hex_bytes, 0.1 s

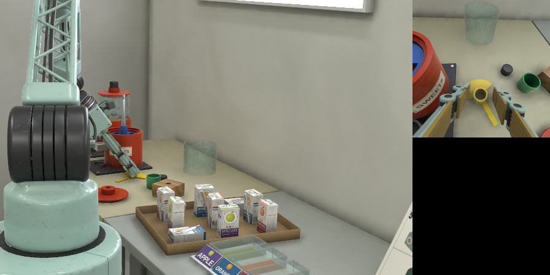R -231 588 2024, 57 80 17, 29 0 -96, 56. Base. Camera 625, 1 23 97, 100 -3 0

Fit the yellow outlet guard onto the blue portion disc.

800800800800800800E83800800800
